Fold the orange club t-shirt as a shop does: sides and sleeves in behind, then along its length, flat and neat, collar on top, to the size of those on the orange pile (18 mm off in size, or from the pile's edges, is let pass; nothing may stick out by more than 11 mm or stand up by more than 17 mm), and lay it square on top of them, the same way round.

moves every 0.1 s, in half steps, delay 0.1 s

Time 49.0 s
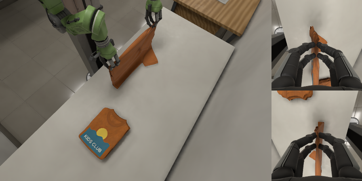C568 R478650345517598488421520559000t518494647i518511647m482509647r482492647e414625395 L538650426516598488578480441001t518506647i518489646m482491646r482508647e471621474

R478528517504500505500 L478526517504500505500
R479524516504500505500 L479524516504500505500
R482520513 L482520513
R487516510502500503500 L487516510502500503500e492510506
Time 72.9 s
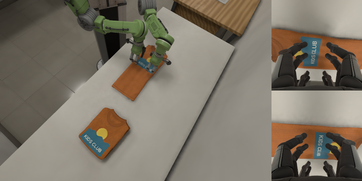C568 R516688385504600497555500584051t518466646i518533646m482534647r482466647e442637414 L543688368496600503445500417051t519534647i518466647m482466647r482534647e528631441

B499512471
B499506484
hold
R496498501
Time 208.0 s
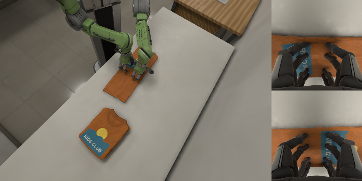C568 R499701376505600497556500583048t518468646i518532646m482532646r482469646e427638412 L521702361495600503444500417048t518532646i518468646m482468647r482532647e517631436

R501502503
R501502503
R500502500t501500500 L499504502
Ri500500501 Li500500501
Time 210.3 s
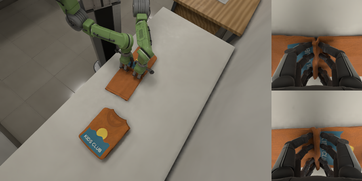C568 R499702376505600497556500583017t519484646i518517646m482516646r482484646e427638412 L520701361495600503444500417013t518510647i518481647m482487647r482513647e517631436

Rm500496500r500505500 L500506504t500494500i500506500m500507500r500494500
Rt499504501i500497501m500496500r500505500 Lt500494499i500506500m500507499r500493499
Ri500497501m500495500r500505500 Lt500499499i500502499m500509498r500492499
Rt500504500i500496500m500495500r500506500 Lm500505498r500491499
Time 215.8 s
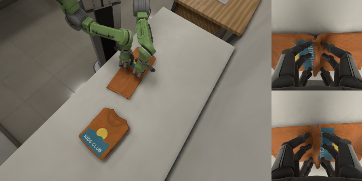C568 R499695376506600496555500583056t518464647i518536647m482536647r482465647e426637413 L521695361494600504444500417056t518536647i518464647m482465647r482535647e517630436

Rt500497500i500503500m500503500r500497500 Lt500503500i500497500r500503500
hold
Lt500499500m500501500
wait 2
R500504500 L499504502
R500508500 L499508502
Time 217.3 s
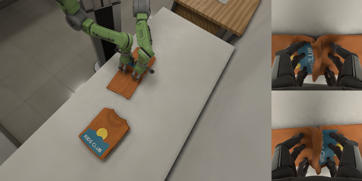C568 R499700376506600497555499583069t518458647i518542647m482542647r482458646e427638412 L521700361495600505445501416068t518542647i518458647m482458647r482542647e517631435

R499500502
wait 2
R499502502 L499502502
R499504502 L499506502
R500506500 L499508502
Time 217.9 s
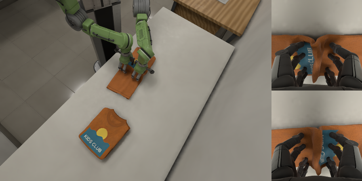C568 R499701376506600497555499583069t518458647i518542647m482542647r482458646e427638412 L521701361495600505445501416068t518542647i518458647m482458647r482542647e517631435

R500506500 L499506502
R499506502 L499508502
R499506502
Ri500499500
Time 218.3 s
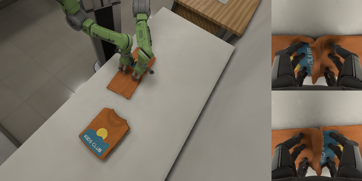C568 R499702376506600497555499583069t518458647i518542647m482542647r482458646e427638412 L520701361495600505445501416069t518542647i518457646m482458647r482542647e517631435

Li500501500
L501506503500500500500
R500506500
hold
R499504502t500501499 L500508504t501500500i500501501
hold
Rt500501500m500499500
hold
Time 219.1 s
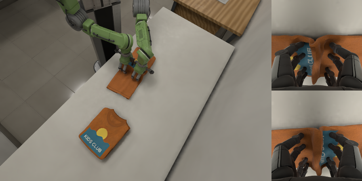C568 R499702376506600497555499583068t519458646i518542646m482542646r482458646e427638412 L520702361496600504445501416068t519542647i518458647m482458647r482542647e517631435

Li500502500
Rt500504500i500497500m500497500r500503500 Lt500497500i500503500m500503500r500497500
Rt500505500i500495500m500495500r500505500 L501506503t500495500i500505500m500505500r500495500
R499506502t500505500m500495500 Li500505500
Rt500505500i500495500m500495500r500505500 Lt500495500i500505500m500505500r500495500
Rt500505500i500495500m500495500r500505500 Lt500495500i500505500m500505500r500495500
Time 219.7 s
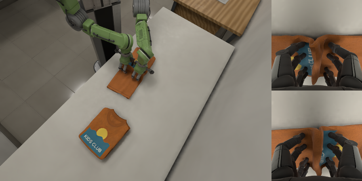C568 R499702376506600497555499583061t519462646i518539646m482538646r482462646e427638412 L521701361496600504445501416061t519538646i518461646m482461647r482538647e517631435

Rt500505500i500495500m500495500r500505500 L498508503t500495500i500505500m500505500r500495500
Rt500505500i500495500m500495500r500505500 Lt500495500i500505500m500505500r500495500
Rt500505500i500495500m500495500r500505500 Lt500495500i500505500m500505500r500495500
Rm500495500r500505500 L501506503t500495500i500505500m500505500r500495500
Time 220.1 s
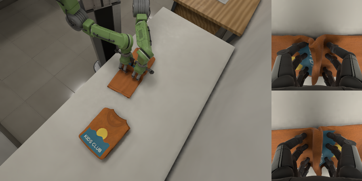C568 R499702376506600497555499583051t519467646i518534646m482533646r482467647e427638412 L520702361496600504445501416052t519532646i518465646m482465646r482532647e517631435

Rt500504500i500495500m500495500r500505500 Lt500495500m500505500r500495500
Rt500504500m500495500r500505500 Lt500495500i500504501m500505500r500495500
Rt500504500i500496500m500495500r500505500 Lt500495500i500504501m500505500r500495500
Rt500504500i500496500m500495500r500505500 L500508504t500495500i500504500m500505500r500495500
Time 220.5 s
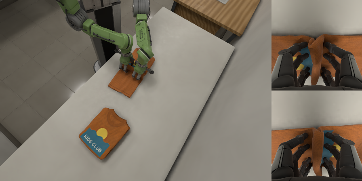C568 R499702376506600497555499583043t519471646i518530646m482529647r482473647e427638412 L521701361496600504445501416042t519527646i518468646m482470646r482527647e517631435

Rt500504501i500496501m500495500r500505500 Lt500495500i500505500m500505500r500495500
Rt500504501i500496501m500495500r500505500 Lt500496500i500505500m500505500r500495500
Rt500504500i500496500m500495500r500505500 L498506503t500496500m500505500r500495500
R497506501t500505500i500495500m500495500r500505500 Lt500496500i500504500m500504500r500495500
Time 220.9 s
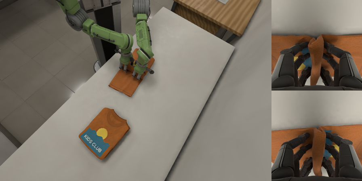C568 R499702376506600497555499583035t519475647i518526647m482523647r482478647e427638412 L521701361496600504445501416032t519521646i518473646m482475646r482521647e517631435

Rt500505500i500495500m500495500r500505500 L499508502t500496500i500504500m500504500r500495500
Rt500505500i500496500m500495500r500505500 Lt500496501i500504501m500504501r500495500
Rt500505500i500496500m500495500r500505500 Lt500496501i500504501m500504501r500495500
Rt500505500i500496500m500495500r500505500 Lt500496500i500504500m500505500r500494499
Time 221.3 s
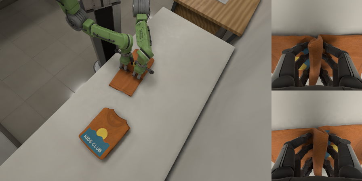C568 R499702376506600497555499583024t519481646i518521646m482519647r482484647e427638412 L520701361496600504445501416024t519516647i518477647m482478647r482516647e517631435

Rt500504500i500496500m500495500r500505500 L500508504t500494500i500505500m500506500r500494500
Rt500504501i500496501m500495500r500506500 Lt500495500i500505500m500506500r500495500
Rt500504501i500496501m500494500r500506500 L500506504t500495500m500506500r500495500
Rt500504500i500496500m500494499r500506499 Lt500495500i500504500m500506500r500494500
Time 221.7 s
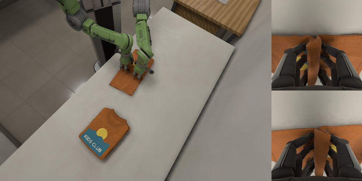C568 R499701376506600497555499583015t519487647i518517647m482514647r482489647e427638412 L520701361496600504445501416013t519510647i518481646m482483647r482511647e517631435

Rt500506500i500494500m500493500r500507500 Lt500495500i500505500m500507499r500494499
R497506501i500494500m500493499r500507499 Lt500495500m500507499r500494499
Rt500505500m500497499r500507499 Lt500494500i500505500m500502499r500493499
Rt500506499i500493499r500503498 Lt500494499i500506499
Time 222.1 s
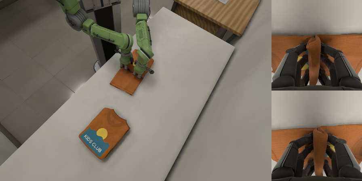C568 R499701376506600497555499583008t519491647i518515648m482513648r482491648e427638412 L520701361495600504445501416007t519506647i518483647m482485647r482507648e517631435

Rt500506498i500491497m500489496r500510496 Lt500499499i500502499r500493499
Rt500515492i500476489m500474488r500525487 Lt500489494i500516494m500517494r500484492
R497506501t500524486i500464479m500462478r500536477 Lt500479488i500530485m500531485r500472482
Rt500527483i500461475m500459473r500540472 Lt500472482i500539477m500541475r500463472
Lt500473483
Rt500526484 Lr500464473
Lm500539476
R498506503
L501508503
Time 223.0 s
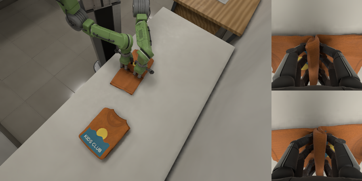C568 R499701375506600497555499583003t519493646i518513647m482512647r482493647e427638412 L520701361495600504445501416003t519503646i518484646m482485647r482504647e517631435

hold
R497506501
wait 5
L500506504
hold
L501508503
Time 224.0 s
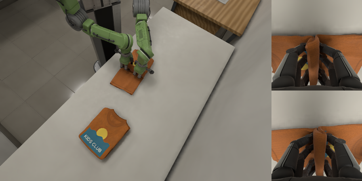C568 R499701375506600497555499583003t519493646i518513647m482512647r482493647e427638412 L520701361495600504445501416003t519503646i518484646m482485647r482504647e517631435

hold
hold
Rm500460474
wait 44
R499504502 L500502504
R499500502 L502498505500502500500
R500494504 L503494504
R500488504500502500500 L503488504
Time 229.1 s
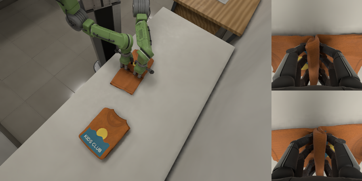C568 R499701376506600497555499583003t519493646i518513647m482512647r482493647e427638412 L521701362495600504444501417003t519503646i518484646m482485647r482504647e517631435

R502482505 L502482505
R503476506 L503476506
R505472507 L504470505500502500500
R506468506498502499500 L504468505
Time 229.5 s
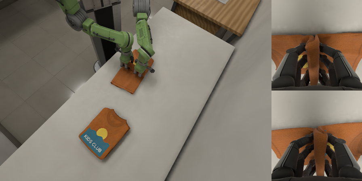C568 R500697376506600497556499583003t519494646i518513647m482512647r482493647e427637412 L521697362495600504444501417003t519503646i518484646m482485647r482504647e517630436

R506468506 L506468506500502500500
R508466507500502500500 L509466505
R508464507 L509464505500502500500
R510464508499502502500 L507464504
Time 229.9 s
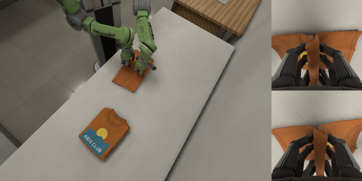C568 R501690377506600497557499582003t519494646i518513647m482512647r482493647e428636412 L523690363495600504443501418003t519503646i518484646m482485647r482504647e518629437

R510466508 L508464507502502501500
R510466506500502500500 L508466507502502501500
R510466506 L509466505500502500500
R510464506500502500500 L509464505500502500500
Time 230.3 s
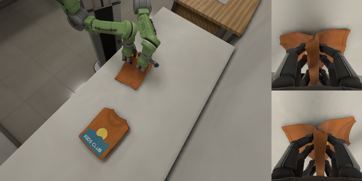C568 R504683378506600496558499581003t519494646i518513647m482512647r482493647e431635410 L525683364495600504442501419003t519503646i518484646m482485647r482504647e518627437

R510464508 L509464505
R510464508500502500500 L509464505
R510464506 L509466505500502500500
R512464507500502500500 L509464505
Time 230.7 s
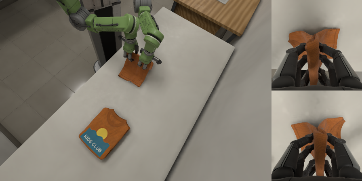C568 R506675380506600496559499581003t519493646i518513647m482512647r482493647e434634409 L527675365495600504441500419003t519503646i518484646m482485647r482504647e519624437

R512466507 L511464504502502501500
R510464506 L511464504502502501500
R511464504500502500500 L510464503500502500500
R510466506 L510464503500502500500
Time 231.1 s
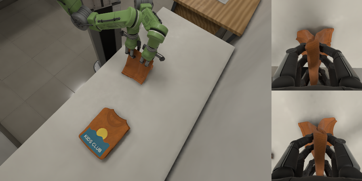C568 R509668381506600496560499580003t519494646i518513647m482512647r482493647e438631408 L529668365494600505440500420003t519503646i518484646m482485647r482504647e519620437

R510466506500502500500 L510464503500502500500
R509466505 L510466503
R510464503498502499500e509490496 L511464501500502500500e503466495
R510464503 L509464500
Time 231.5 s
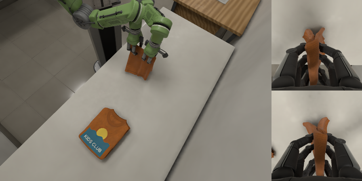C568 R511660381506600496561499579003t519494646i518513647m482512647r482493647e441628407 L532660365494600504439500420003t519503646i518484646m482485647r482504647e520615436

R511466501499502502500 L508466502500504500500
R508468502 L508470502
R508470502500502500500 L509470500
R506474501 L506474501
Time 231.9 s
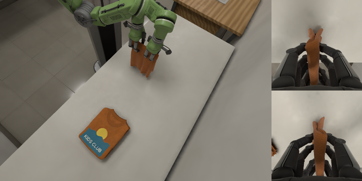C568 R513653381506600495562500578003t518493646i518513647m482512647r482493647e444623406 L534653365494600505438500422003t519503646i518484646m482485647r482504647e521610435

R504478500 L503478502
R503482502 L502482501502502501500
R502486501 L502486501
R502488501 L502488501
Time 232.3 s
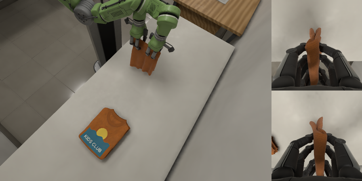C568 R515649381506600495562500578003t518493646i518513647m482512647r482493647e445619406 L535649365494600505437500422003t519503646i518484646m482485647r482504647e521607434

R500494500500502500500
R499498502
hold
hold
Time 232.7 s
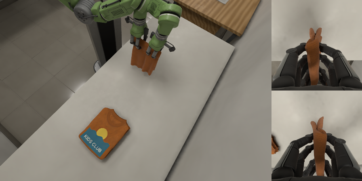C568 R515648381506600495563500578003t518493646i518513647m482512647r482493647e445619406 L535648365493600505437500422003t519503646i518484646m482485647r482504647e522606434

hold
hold
hold
hold
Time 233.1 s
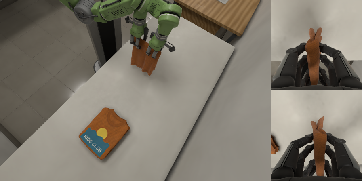C568 R515648381506600495563500578003t518493646i518513647m482512647r482493647e445619406 L535648365494600505437500422003t519503646i518484646m482485647r482504647e521606434

hold
hold
hold
hold
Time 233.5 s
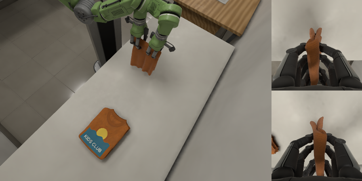C568 R515648381506600495563500578003t518493646i518513647m482512647r482493647e445619406 L535648365494600505437500422003t519503646i518484646m482485647r482504647e521606434

hold
hold
hold
hold
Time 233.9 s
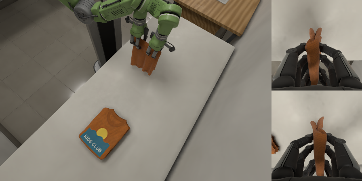C568 R515648381506600495563500578003t518493646i518513647m482511647r482492647e445619406 L535648365494600505437500422003t519503646i518484646m482485647r482504647e521606434

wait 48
B501498500
B506493500
B512485500
B519476500
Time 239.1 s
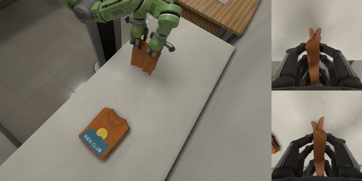C568 R514648379505600495563501578003t518493646i518513647m482511647r482492647e444619402 L534648363493600505437500422003t519503646i518484646m482485647r482504647e520606431

L494500490501500498500 B526467500
B532460500
B536455500
B539451500
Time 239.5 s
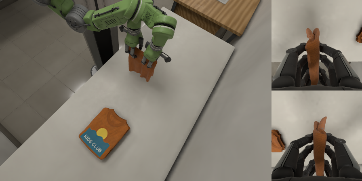C568 R506648359506600495563500578003t518493646i518513647m482511647r482492647e436619384 L526648343494600505437500422003t519503646i518484646m482485647r482504647e512606412

L501500503 B541448500
B542447501
B542447501
B541449500
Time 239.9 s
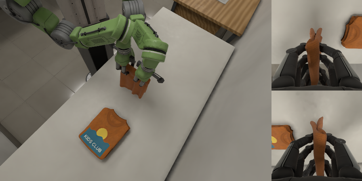C568 R495648332506600495563500578003t518493646i518513647m482511647r482492647e425619357 L516648317494600505437500422003t519503646i518484646m482485647r482504647e502606386

B539451500
B535456500
L500498504 B531461500
B525468500
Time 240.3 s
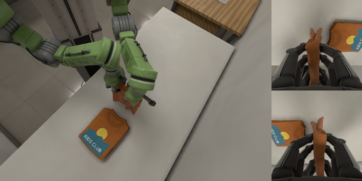C568 R486648309506600496563500578003t518493646i518513647m482511647r482492647e416619335 L506648293494600506437501422003t519503646i518484646m482485647r482504647e492606363

B519476500
B512485500
B505494500
hold
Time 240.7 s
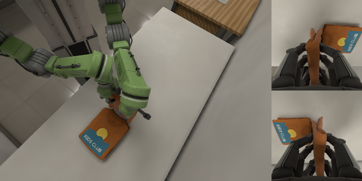C568 R482648301506600496563499578003t518493646i518513647m482511647r482492647e413619326 L502648285494600506437501422003t519503646i518484646m482485647r482504647e489606355

hold
hold
hold
hold
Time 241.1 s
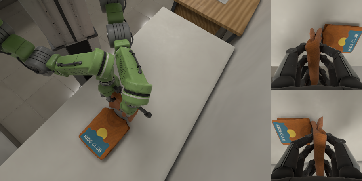C568 R483648302506600495563500578003t518493646i518513647m482511647r482492647e413619326 L503648286494600505437500422003t519503646i518484646m482485647r482504647e489606355

hold
hold
hold
hold
